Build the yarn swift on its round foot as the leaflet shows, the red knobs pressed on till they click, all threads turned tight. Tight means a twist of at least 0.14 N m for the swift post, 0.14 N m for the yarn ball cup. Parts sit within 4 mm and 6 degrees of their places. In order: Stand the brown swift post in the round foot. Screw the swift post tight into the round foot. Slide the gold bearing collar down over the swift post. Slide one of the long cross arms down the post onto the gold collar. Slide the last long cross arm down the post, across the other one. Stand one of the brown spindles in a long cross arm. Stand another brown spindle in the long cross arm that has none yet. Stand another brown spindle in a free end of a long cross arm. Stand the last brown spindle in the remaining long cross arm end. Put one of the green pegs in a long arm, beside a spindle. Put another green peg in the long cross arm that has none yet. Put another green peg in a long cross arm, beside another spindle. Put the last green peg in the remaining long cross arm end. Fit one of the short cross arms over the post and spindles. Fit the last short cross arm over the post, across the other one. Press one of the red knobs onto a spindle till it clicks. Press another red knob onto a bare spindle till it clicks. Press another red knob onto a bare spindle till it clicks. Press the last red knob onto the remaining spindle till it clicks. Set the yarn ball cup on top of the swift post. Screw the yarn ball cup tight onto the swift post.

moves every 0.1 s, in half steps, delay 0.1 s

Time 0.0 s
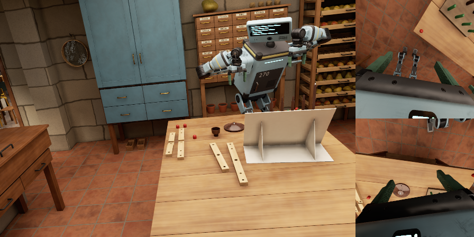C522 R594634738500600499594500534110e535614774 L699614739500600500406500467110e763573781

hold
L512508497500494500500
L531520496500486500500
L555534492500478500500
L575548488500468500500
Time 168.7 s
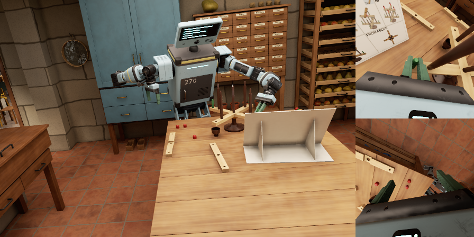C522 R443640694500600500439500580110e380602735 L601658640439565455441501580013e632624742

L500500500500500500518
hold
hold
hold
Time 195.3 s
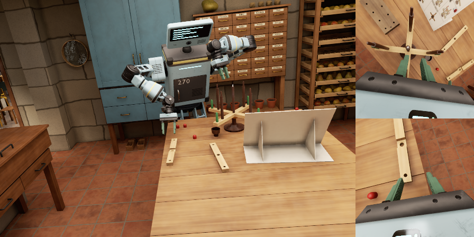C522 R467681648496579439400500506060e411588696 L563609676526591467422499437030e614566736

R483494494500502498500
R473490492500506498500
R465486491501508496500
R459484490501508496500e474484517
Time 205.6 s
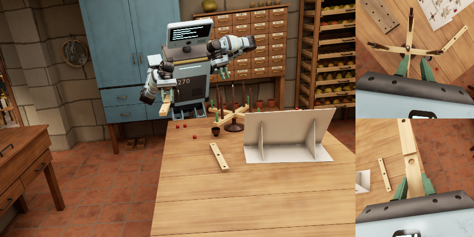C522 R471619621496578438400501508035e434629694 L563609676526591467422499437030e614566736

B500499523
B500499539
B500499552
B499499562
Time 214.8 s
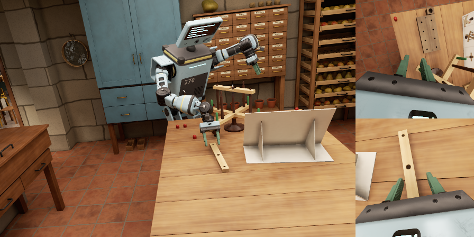C522 R530680593507579439401500489060e463625670 L626616713537591480455499411030e635573796

R523536506502500494500
R516540499501502496500
R507540493500500497500
R503534490
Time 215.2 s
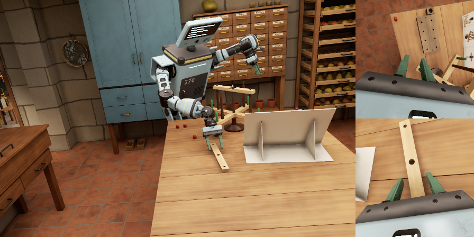C522 R534688594509579439401504490060e467628672 L626616713537591480455499411030e635573796

R500520493
hold
hold
R500498500500500500460
R500500500500500500460
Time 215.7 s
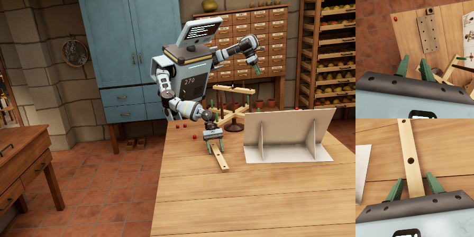C522 R534692593510579439401504489060e470630673 L626616713537591480455499411030e635573796

R500500500500500500460
R500500500500500500460
R500500500500500500464
hold
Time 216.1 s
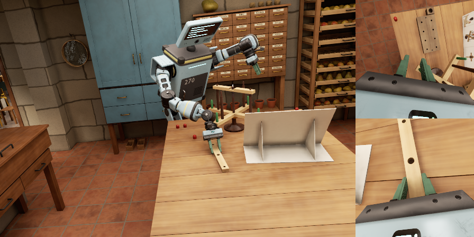C522 R534692593510579439401504489036e470630673 L626616713537591480455499411030e635573796

R500496500
R500480500
R500460500
R500444500
R500436500
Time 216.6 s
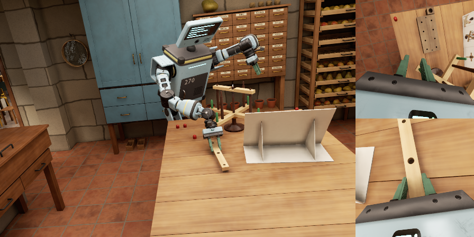C522 R534688593510579439401504489036e468629672 L626616713537591480455499411030e635573796

R500440500
R498452499
R500474500
R500490500
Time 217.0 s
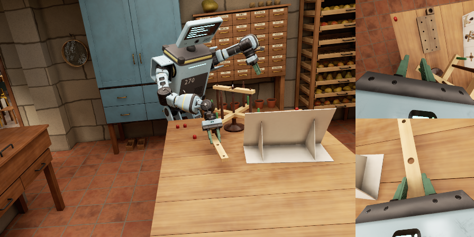C522 R534675593510579439401504489036e465624670 L626616713537591480455499411030e635573796

hold
hold
R496478512504522488500e496488495
R493454524509546477500
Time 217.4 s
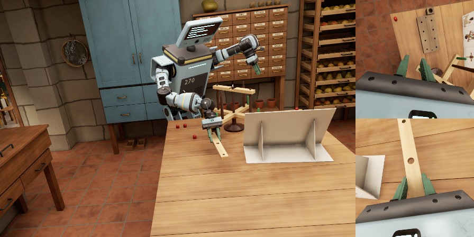C522 R534674593510579439401504489036e465623670 L626616713537591480455499411030e635573796

R490432535512562469500
R489426543516570464500
R491422550520574465500
R495424555523576467500
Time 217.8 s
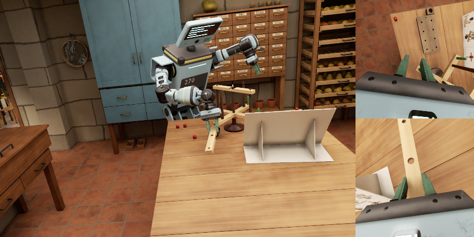C522 R531661600502583444408524532036e464619669 L626616713537591480455499411030e635573796

R500426562527574473500
R502428566532572476500
R504432570535568478500e531468498
R506436571536564481500e522454496
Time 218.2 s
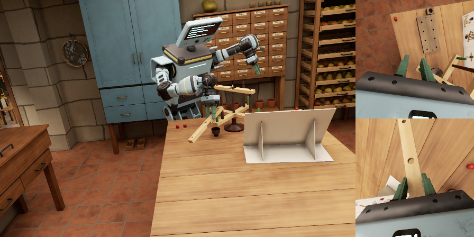C522 R531645612495593464446528580036e469614668 L626616713537591480455499411030e635573796

R507440569535562486500e512446497
R508442567535558488500e510444497
R510448569537556490500e504448498
R512446570539558491500e497450500
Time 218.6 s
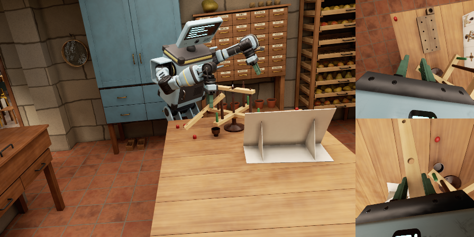C522 R532633627496600492491507599036e472604667 L626616713537591480455499411030e635573796

R510448571541560495500e494452501
R512448573542562496500e487450501
R515448575543564499500e476452503
R515450575544568500500e467458501
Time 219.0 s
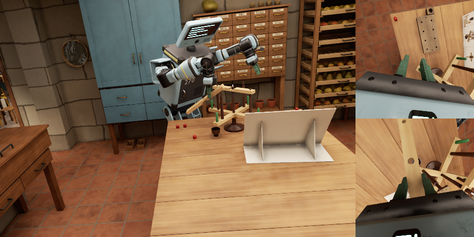C522 R534621643504597523534477591036e470594667 L626616713537591480455499411030e635573796

R516456573546572504500e463480500
R519458570547576507500e462498498
R522468565545580513500e457510499
R524474556543584516500e458508497
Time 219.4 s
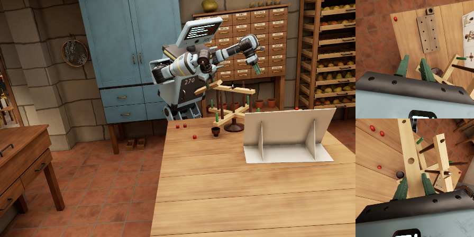C522 R538612659520586547574455550036e462589667 L626616713537591480455499411030e635573796

R529486545539584521500e461512499
R533496536536582526500
R543506526533580533500
R554514517530580537500
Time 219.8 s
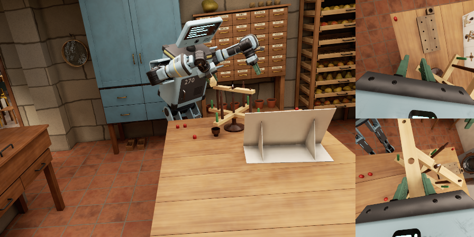C522 R544608669539576552592464484036e454590667 L626616713537591480455499411030e635573796

R557520509525570537500
R553520506518558533500e538478502
R535512503510534520500e525482503
R512504501505512506500
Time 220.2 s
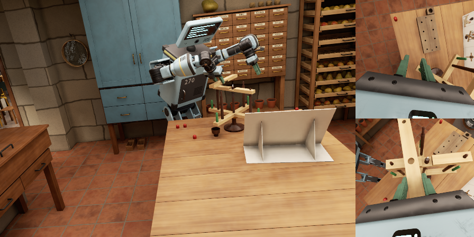C522 R555612672543579544575496434036e460587667 L626616713537591480455499411030e635573796

hold
R498496499
R501498498
R516502494501500498500
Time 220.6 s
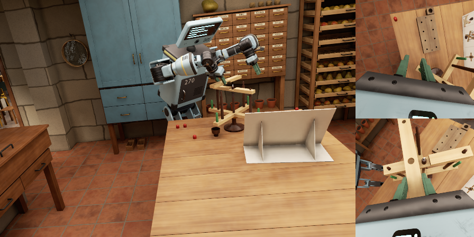C522 R557613672543579544572500430036e461586667 L626616713537591480455499411030e635573796

R531506488
R539510484504500498500
R540510482
R527514490
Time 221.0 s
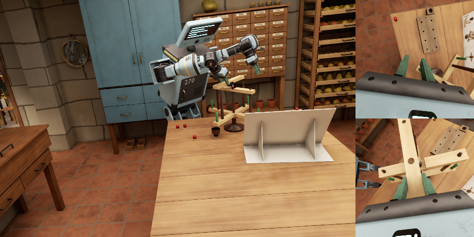C522 R563614669544578545572500430036e467587668 L626616713537591480455499411030e635573796

R510518497
R501520498
R498520499
R500520500
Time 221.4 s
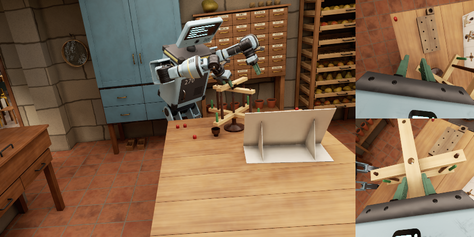C522 R566617668544577545571500430036e471589668 L626616713537591480455499411030e635573796

R500520500
R500512500
R500504500
hold
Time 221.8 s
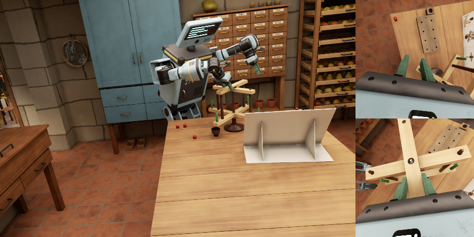C522 R566622668544577545572500430036e470591667 L626616713537591480455499411030e635573796

hold
R500504500501500498500
R498510499
R498510499
R500508500
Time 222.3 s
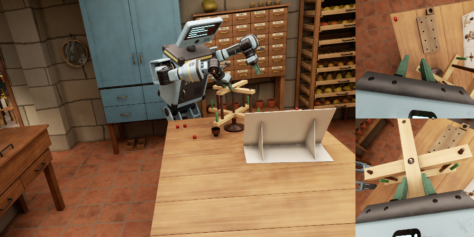C522 R566623668545577546571500430036e470592667 L626616713537591480455499411030e635573796

R500512500
R500514500
R500510500
hold
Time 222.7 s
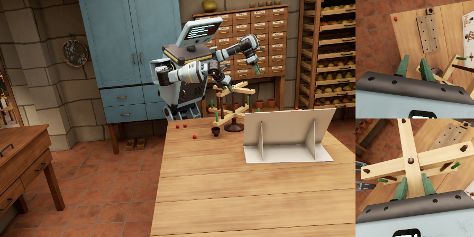C522 R566625668545577546571500430036e470594667 L626616713537591480455499411030e635573796

hold
R500500500500500500517
hold
hold
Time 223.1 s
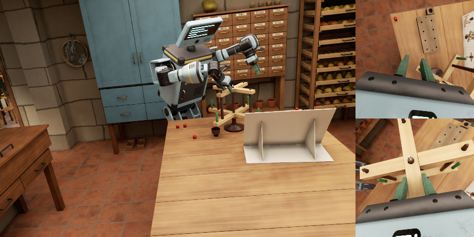C522 R566626668545577546571500430042e469594667 L626616713537591480455499411030e635573796

hold
R498496499 L496498499500502500500
R493480495e497484500 L478492496500518500500
R490460490e496476502 L457484491500538500500
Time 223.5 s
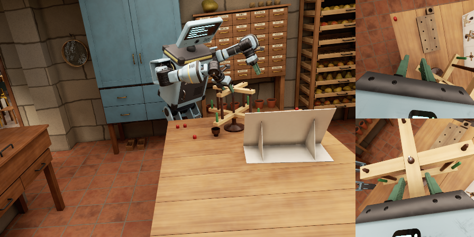C522 R566625667545577546571500430053e469594667 L625616713537591480453499412030e635573796

R481444492498500499500e485470504 L434478489500556500500
R474436499497500498500e476472503 L419474486500566500500
R465448529498498499500e460478501 L425476488500560500500
R456466557502496501500 L443482491500546500500
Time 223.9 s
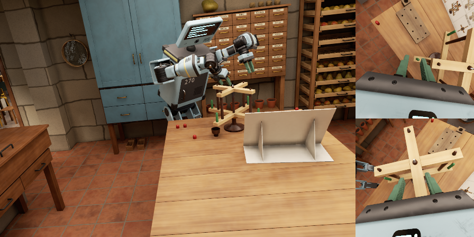C522 R561613667546577544571498430053e467588668 L610611711525591466421499439030e635571796

R463476559502500501500 L469490495499526502500
R474480543502504501500 L490498500
R486488522
R497496508503500500500
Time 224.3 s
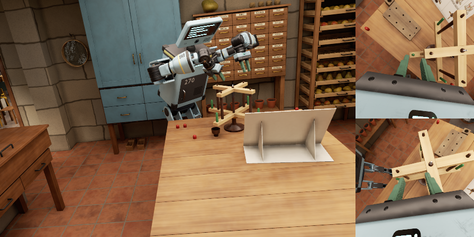C522 R554608678545577545571499430053e457585668 L605609710519591462412499453030e635571796

hold
hold
hold
R500500500 B498497500
